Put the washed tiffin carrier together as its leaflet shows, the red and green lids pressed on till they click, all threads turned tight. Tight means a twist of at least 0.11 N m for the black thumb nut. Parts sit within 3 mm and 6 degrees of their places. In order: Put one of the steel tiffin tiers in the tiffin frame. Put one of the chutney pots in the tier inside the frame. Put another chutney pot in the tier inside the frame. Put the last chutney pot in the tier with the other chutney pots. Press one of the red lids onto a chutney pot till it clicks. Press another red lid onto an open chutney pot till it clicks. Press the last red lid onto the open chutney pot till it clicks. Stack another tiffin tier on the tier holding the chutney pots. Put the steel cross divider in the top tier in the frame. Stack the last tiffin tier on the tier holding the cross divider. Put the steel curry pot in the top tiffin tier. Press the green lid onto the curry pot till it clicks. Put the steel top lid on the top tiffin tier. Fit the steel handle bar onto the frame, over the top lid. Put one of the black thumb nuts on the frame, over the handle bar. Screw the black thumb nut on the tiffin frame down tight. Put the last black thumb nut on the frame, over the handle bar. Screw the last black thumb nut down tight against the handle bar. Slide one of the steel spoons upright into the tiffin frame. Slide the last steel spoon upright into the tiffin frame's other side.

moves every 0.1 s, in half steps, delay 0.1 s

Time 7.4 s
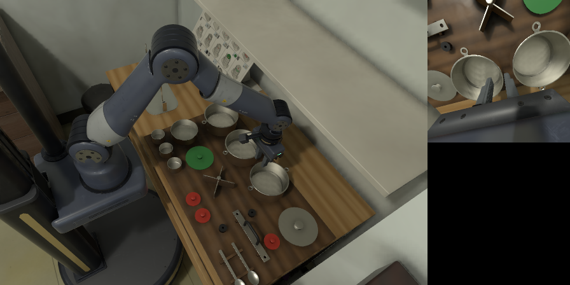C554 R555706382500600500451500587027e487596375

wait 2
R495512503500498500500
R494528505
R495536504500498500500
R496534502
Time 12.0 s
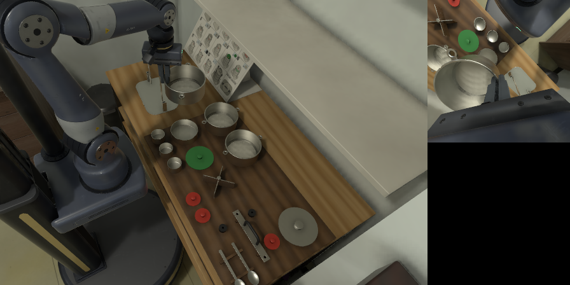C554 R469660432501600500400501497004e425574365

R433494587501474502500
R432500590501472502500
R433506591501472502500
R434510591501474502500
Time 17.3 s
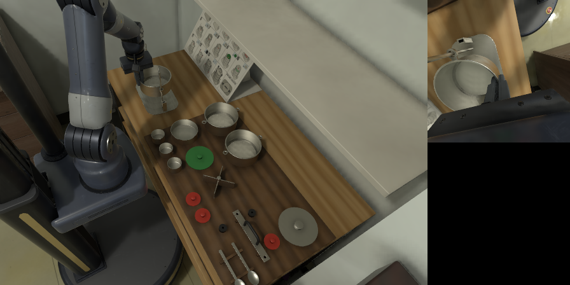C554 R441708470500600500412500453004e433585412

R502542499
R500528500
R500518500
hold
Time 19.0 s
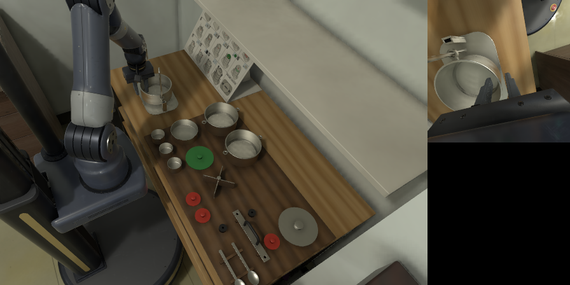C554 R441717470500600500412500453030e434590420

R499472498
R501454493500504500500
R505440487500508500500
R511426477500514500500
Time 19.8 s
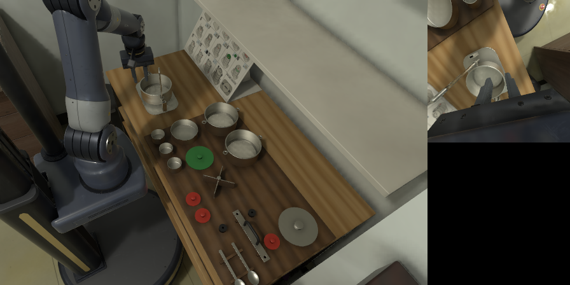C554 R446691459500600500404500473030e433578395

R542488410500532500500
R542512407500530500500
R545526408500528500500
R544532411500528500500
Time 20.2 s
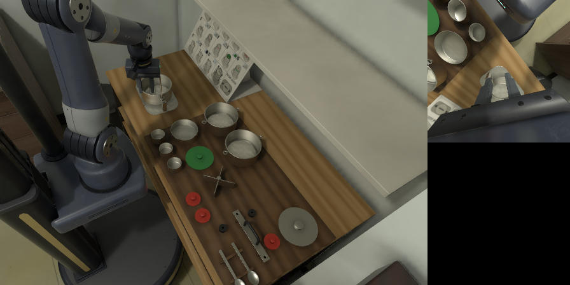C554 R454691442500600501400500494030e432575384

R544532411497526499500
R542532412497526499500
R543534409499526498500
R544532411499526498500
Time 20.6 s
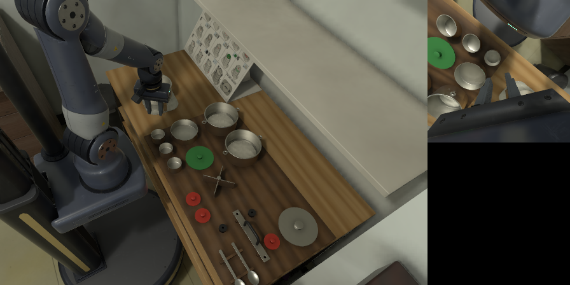C554 R463698423499600500401499514030e433574378

R543532409499526498500
R543534409499526498500
R544534411499526498500
R542534416497526499500
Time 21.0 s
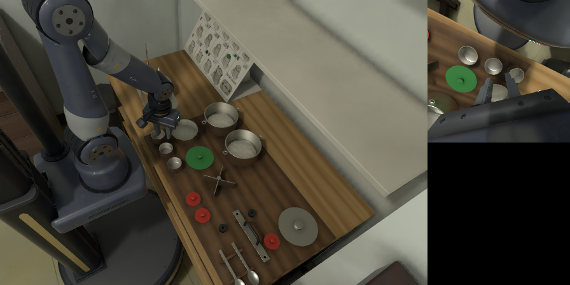C554 R472706403499600501406499534030e435574376

R537532423497522499500
R532528436499518498500
R523520456499512498500
R512512474497508499500
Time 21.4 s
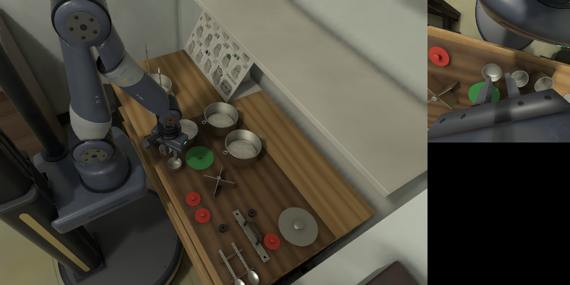C554 R480712387500600501413499549030e447576376

hold
hold
R502500499
hold
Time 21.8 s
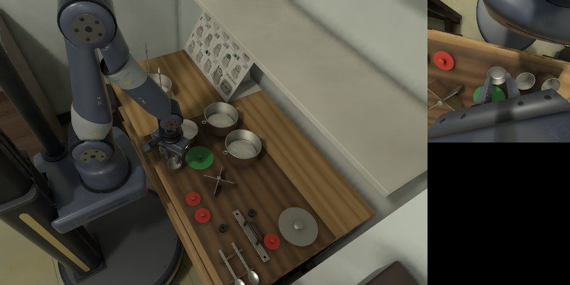C554 R480713386500600500414500550030e448576376

hold
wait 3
R498500501
hold
R500500500
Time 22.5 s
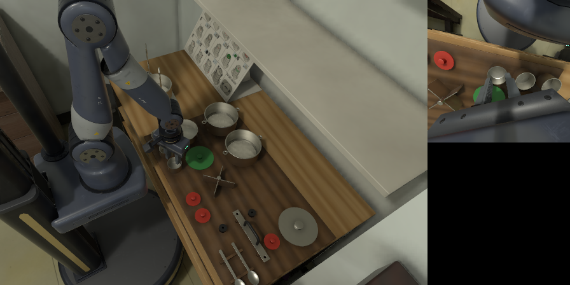C554 R480713386500600500414500550030e448576376

hold
hold
R500500500500500500536
hold
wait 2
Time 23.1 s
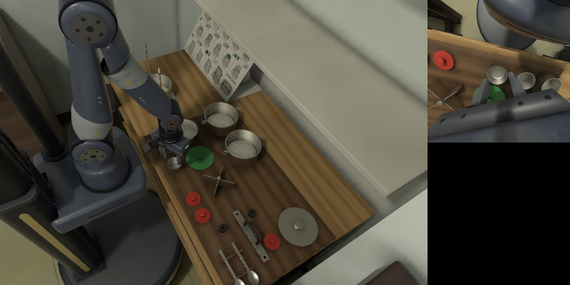C554 R480713386500600500414500550053e448576376

hold
hold
hold
R503510496
R506522495
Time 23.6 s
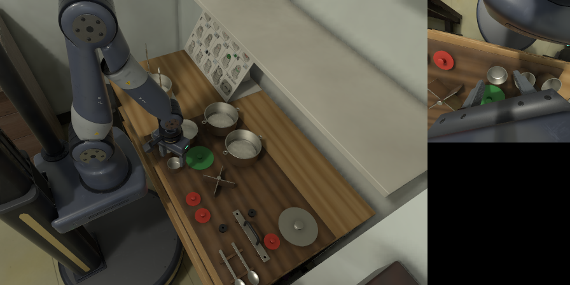C554 R480713386500600500414500550066e448576376

R505528497
R504528498
R502526499
R500522500
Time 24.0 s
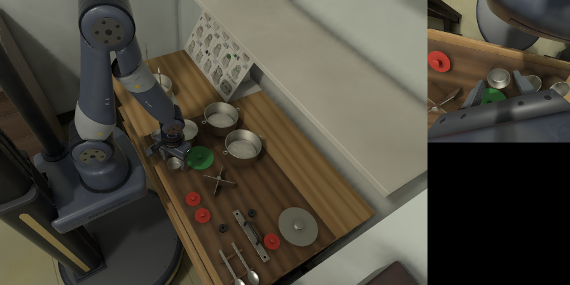C554 R481719385500600500414500550066e457579378

hold
R499504498
hold
hold
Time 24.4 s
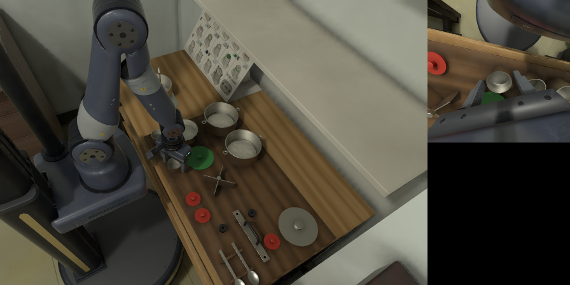C554 R481722385500600500414500550066e461581379

R500498500500500500460
R500498500500500500460
R500500500500500500460
R500500500500500500460
R500500500500500500490
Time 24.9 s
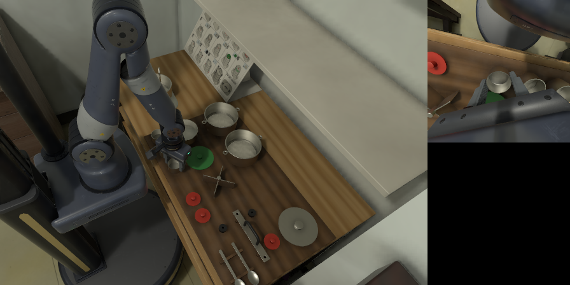C554 R481722385500600500414500550050e461581379

R499500498500500500490
R499500498500500500490
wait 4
R499482503
R497462508500502500500
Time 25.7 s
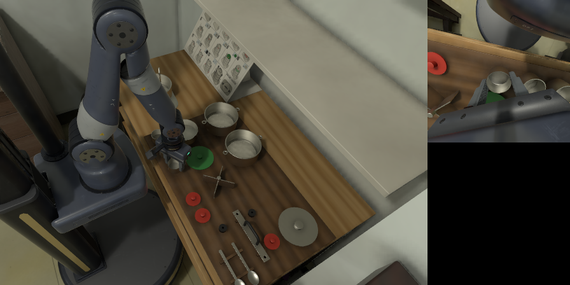C554 R481721385500600500414500550049e461581379

R496440520500506500500
R493426532500508500500
R487414544502512499500
R481416553503514501500
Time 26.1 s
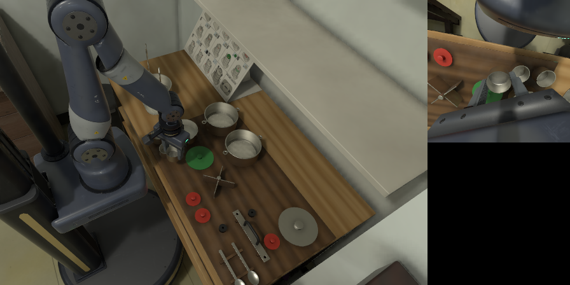C554 R480707391501600499416501555049e443575376

R471428569501514502500
R460446580501514502500
R453466588502514504500
R447480594502514504500
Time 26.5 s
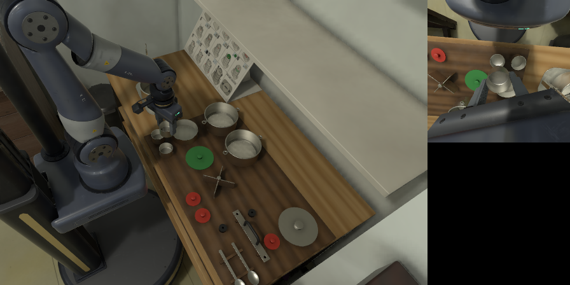C554 R473693406501600499423501564049e426574369

R445486594501512502500
R444488593503512501500
R445490594504514503500
R445490594502514504500
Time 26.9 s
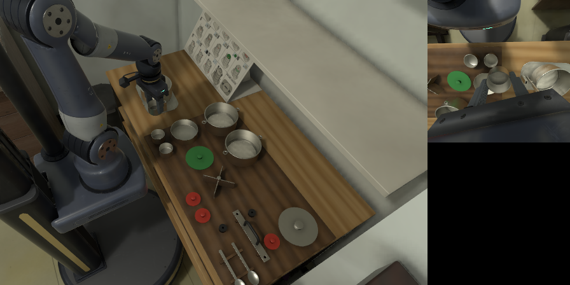C554 R461689427501600499429501571049e429574371

R445490594501514502500
R443490595501514502500
R446492596501514502500
R451496598501514502500
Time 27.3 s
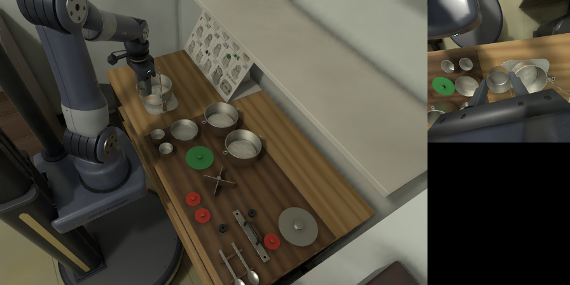C554 R449687448501600499437501578049e431575382

R472510600503514501500
R498526598503516501500
R531544585501518502500
R558558568501516502500
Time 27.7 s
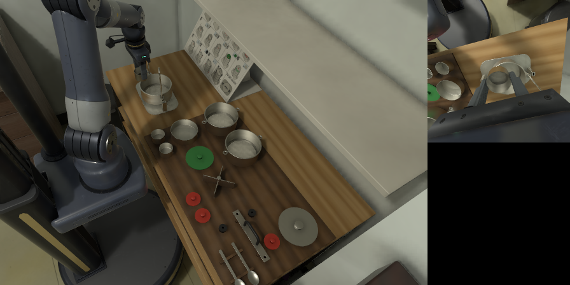C554 R445690469500600499447501585049e433579399

R570560549503514501500
R564552536502512499500
R550540527501508497500
R535528519502506499500
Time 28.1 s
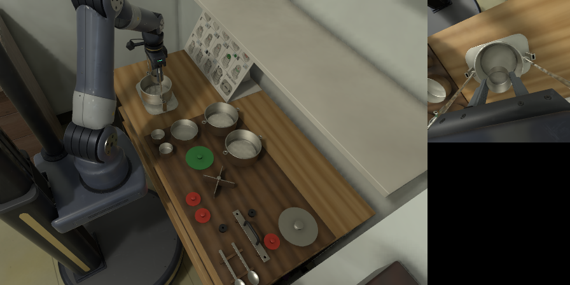C554 R458702479500600499455500589049e440587415

R517514508
R504504500
hold
hold
hold
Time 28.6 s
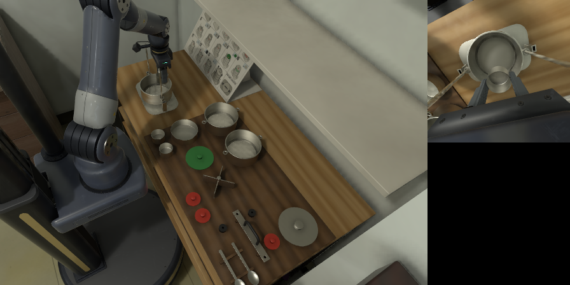C554 R462705481500600500457500590049e443590419

hold
hold
R501498497
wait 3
R498510496
R498524496
R499536498
R500544500
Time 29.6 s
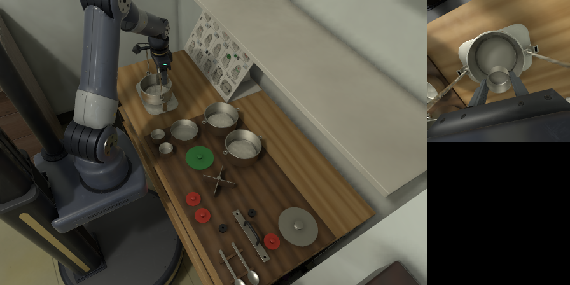C554 R461708481500600500457500590049e443591420

R500548500
R499546498
R501532497
R501520497
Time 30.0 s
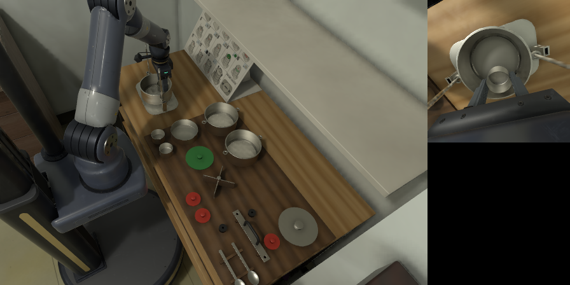C554 R461719481500600500457500590049e445596427

R499512498
R499506498
R499502498
hold
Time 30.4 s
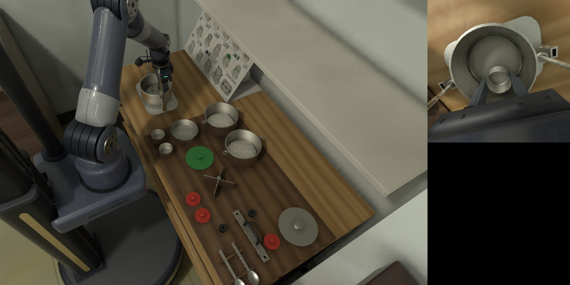C554 R461722481500600500457500590049e446597428

hold
hold
R501498497500500500510
R501498497500500500506
hold
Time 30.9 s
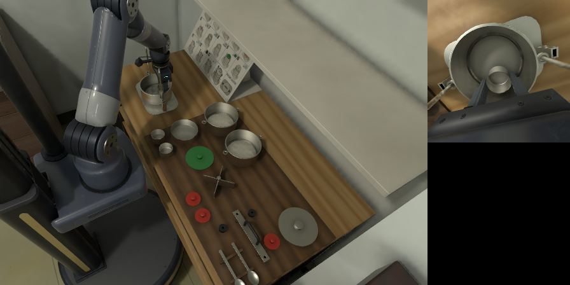C554 R461722481500600500457500590052e446597428

hold
R500488500
R499472498
R501454497
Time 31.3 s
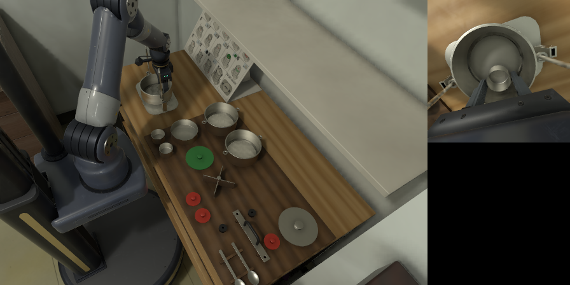C554 R461720481500600500457500590055e446597428

R500440496500502500500
R501424493500506500500
R500414487500514500500
R502402481500520500500
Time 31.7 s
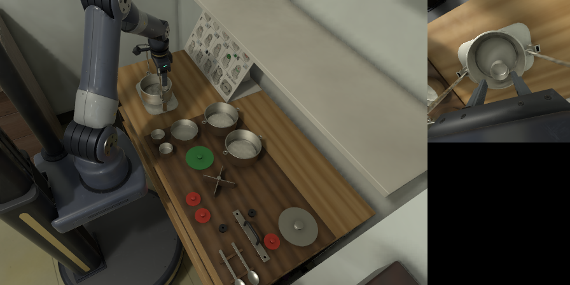C554 R462706480500600500460500592055e443591420

R503398479500520500500
R503394479500522500500
R502394477498524501500
R503398470498524501500
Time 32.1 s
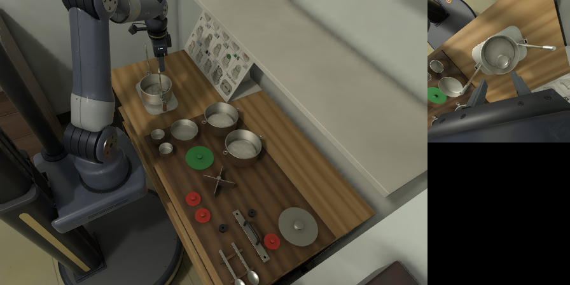C554 R462680475500600500478500598055e439581403

R505404460500528500500
R508436441500530500500
R510480418498532501500
R512522408498530501500
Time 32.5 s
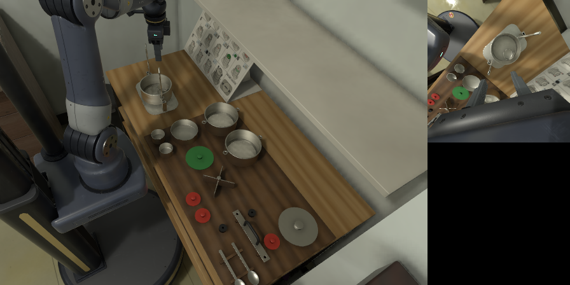C554 R464667463500600500501500600055e435576389

R513548405500526500500
R513560410500524500500
R514562412500524500500
R513562410500522500500
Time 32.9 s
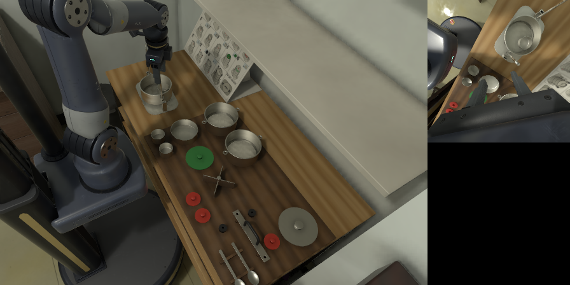C554 R466677445500600501518500598055e433575381

R512560413497522499500
R514562412497522499500
R514562412500522500500
R512562413500524500500
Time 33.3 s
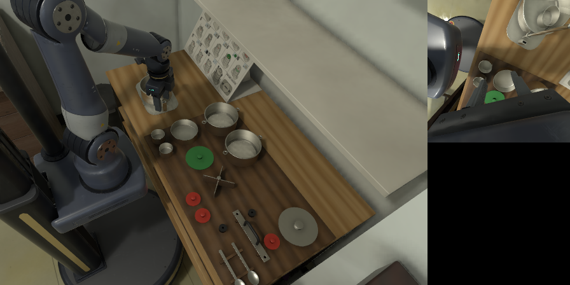C554 R469691426500600500534500594055e432574376

R512564417499522498500
R512568422499522498500
R512562432499520498500
R510552447499516498500
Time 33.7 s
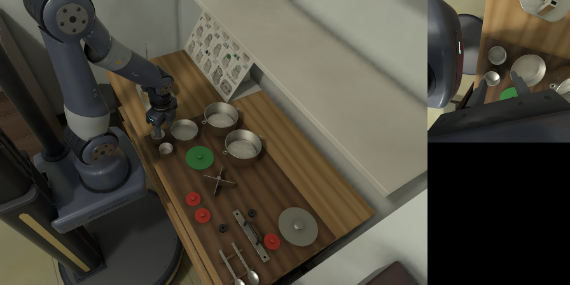C554 R471705408500600501550500586055e436575377

R506538462497510499500
R502524477498506501500
hold
R501502497
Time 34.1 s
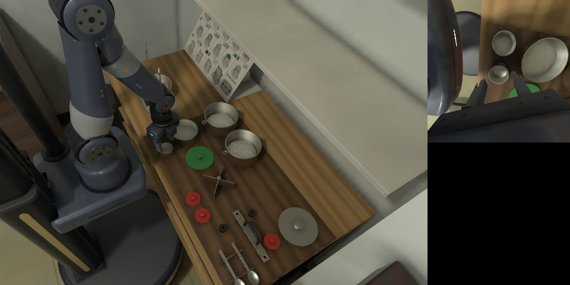C554 R472713401499600500556500583055e444576381

hold
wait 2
R500512500500500500511
R502524499
R503530501
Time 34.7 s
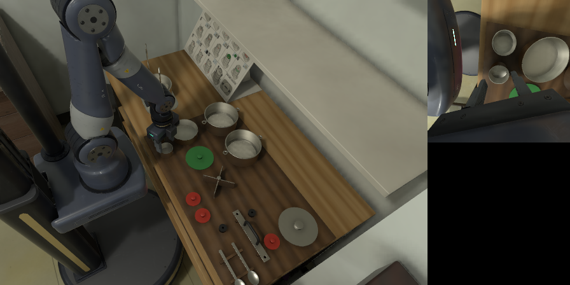C554 R472714401500600500556500583060e446577382

R500528500
R500524500
R502520499
R502512499
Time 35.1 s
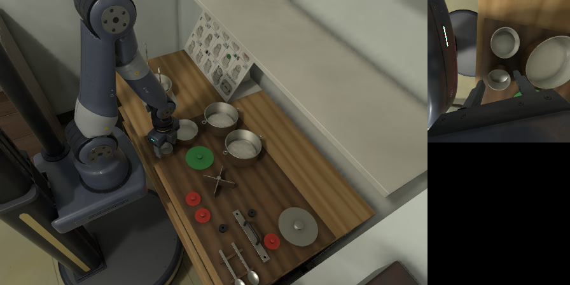C554 R472720401499600500556500583066e454580388

R499504498
hold
hold
R500498500500500500460
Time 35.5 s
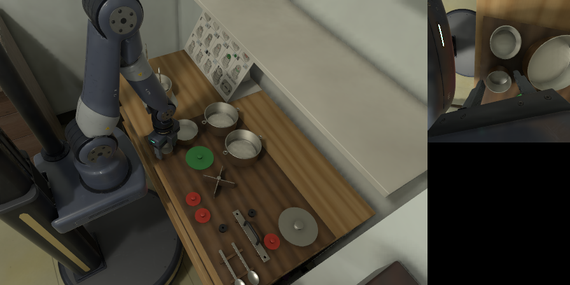C554 R472722401500600500556500583066e456581389

R500498500500500500460
R500500500502500499460
R500500500500500500460
R501500497500500500460
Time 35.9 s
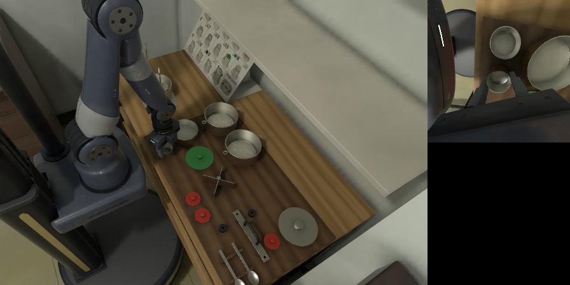C554 R472722401500600500556500583049e456580389

R502500499500500500490
R499500498500500500490
R500500500500500500490
hold
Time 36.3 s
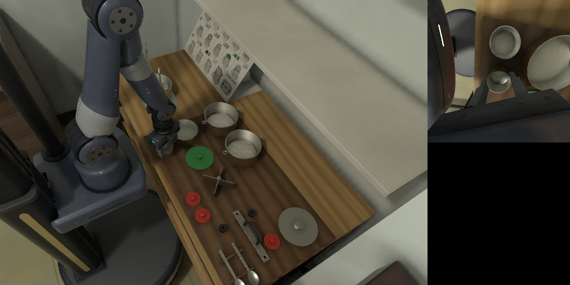C554 R472722401500600500556500583048e456580389

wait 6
R500500500
hold
hold
R498484501
R498466505
R495444513
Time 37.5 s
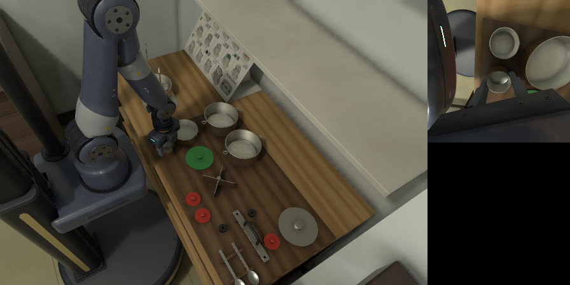C554 R472719401500600500556500583048e454580388

R491430524
R486418535
R481418544
R470430558
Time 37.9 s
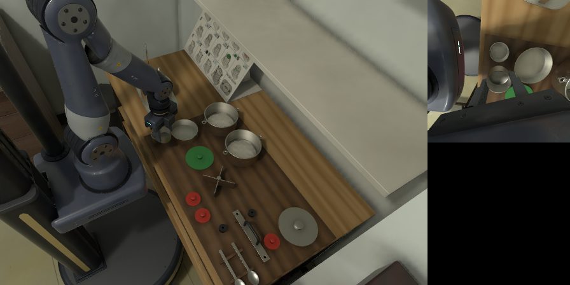C554 R470703408500600500556500583048e437575377

R460448574
R453470584
R447486589
R446496587
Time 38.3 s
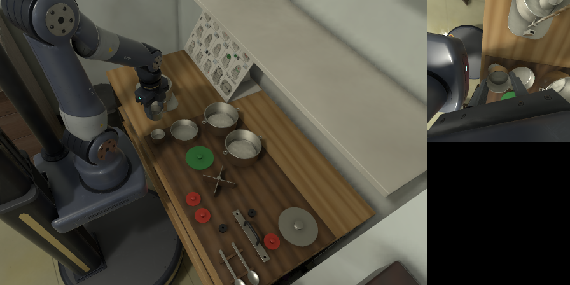C554 R460693427501600499556500583048e430574375

R446502587
R450506592
R457508596
R468514597
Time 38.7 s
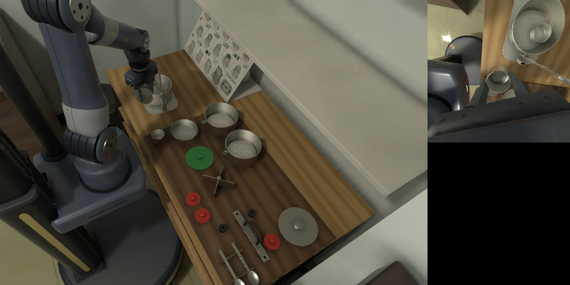C554 R449694447501600499556500583048e433576388

R478522599
R491528599
R501532597
R506532588
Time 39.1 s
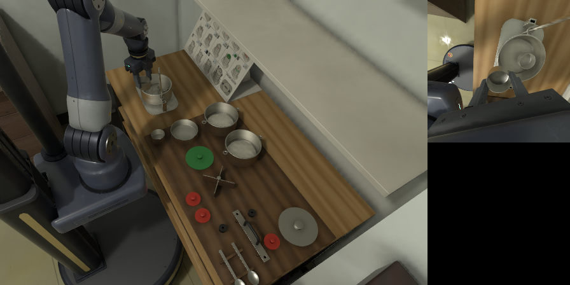C554 R447699468501600499556500583048e435582407

R508530578
R507522557
R505514535
R503506516
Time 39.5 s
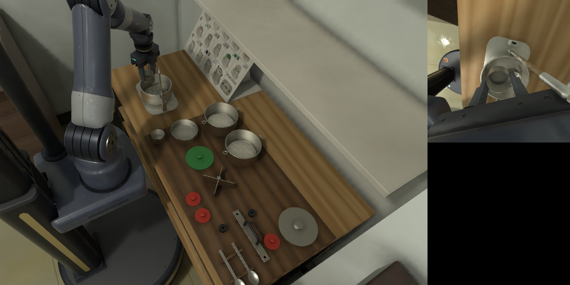C554 R448704481500600499556500583048e436588417

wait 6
R501498497
hold
hold
hold
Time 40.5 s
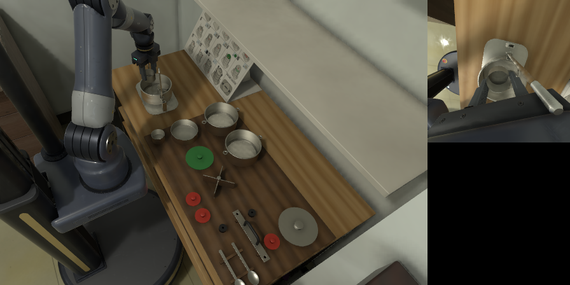C554 R448705482500600500556500583048e437589419

R501510497
R501524497
R501538497
R499546498
R499548498
